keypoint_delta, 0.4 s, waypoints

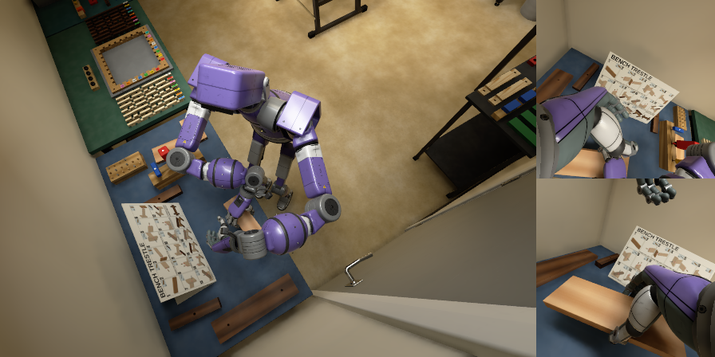R -174 1147 264, 3 97 -25, -77 -14 -63, 64, tips 15 0 125, 21 79 125, 4 79 125, -13 80 122. L -236 932 194, -41 51 76, 55 -53 65, 47, tips 15 -16 124, 21 -78 125, 4 -79 125, -12 -79 122. Base. Camera 2111, -6 93 36, 100 6 0

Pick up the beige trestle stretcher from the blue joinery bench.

R478366512442504521511499503t501536497i499480496m500487497r500498499 L470585485486395513469414535t500501500i500500500m500500500r500500500 B500500500
